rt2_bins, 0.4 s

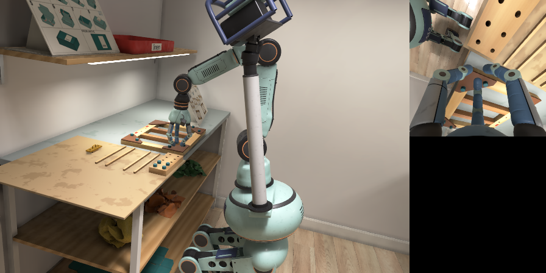R 280 52 74, 0 -1 -100, 100 -3 0, 23, tips 0 -19 147, 17 10 147, -17 10 147. Base. Camera -142 1296 534, 23 -92 -31, -95 -27 12

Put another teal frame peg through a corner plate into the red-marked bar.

0 117 203 128 128 128 128 212 128 128 128 128 128 128 128 128 128 128 128 128
